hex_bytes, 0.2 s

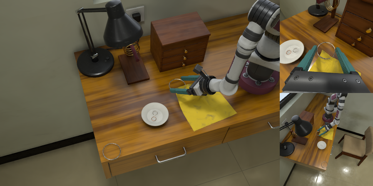R 143 991 735, -61 62 49, 63 0 78, 67. Camera 1060, -1 82 57, 100 1 0

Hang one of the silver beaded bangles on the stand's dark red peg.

8067F87F07EB87375B477
